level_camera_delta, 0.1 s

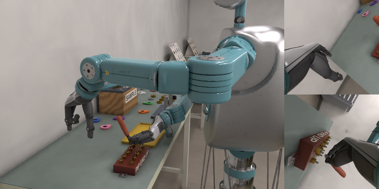R -38 438 1018, -95 30 -5, 4 -5 -100, 4, tips 18 36 125, 22 54 125, 5 55 124. L -182 310 791, 0 100 0, 79 0 -61, 51, tips 15 -1 125, 15 -92 125, 6 -44 74. Base. Camera 517, 0 25 97, 100 0 0

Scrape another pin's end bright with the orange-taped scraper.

R500500501500500500496t506533484i497476487m500493496 L500500500500500500499t500500500m500500500 B500500500
